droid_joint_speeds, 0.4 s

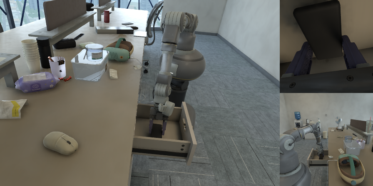R joints -23 76 6 83 6 2 -25, 547 288 549, 26 23 -94, -67 74 0, 57. Torso joints 22. Camera 1158 752 1221, -61 -61 -51, -74 67 8

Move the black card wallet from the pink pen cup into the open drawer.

[-0.03, 0.17, 0.02, -0.13, -0.02, -0.04, -0.01, 0.50, 0.000]
